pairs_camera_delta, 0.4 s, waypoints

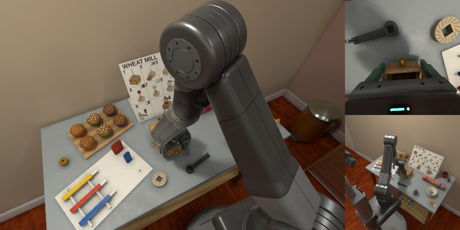R 14 155 800, 1 61 79, -89 36 -27, 98. Base. Camera 764, -1 -62 -79

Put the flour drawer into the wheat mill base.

position x=+15 y=+24 z=-15 rotation rx=+0.2 ry=+0.2 rz=-0.1 grip=-18 | base forward=+0 left=+0 turn_left=+0.0
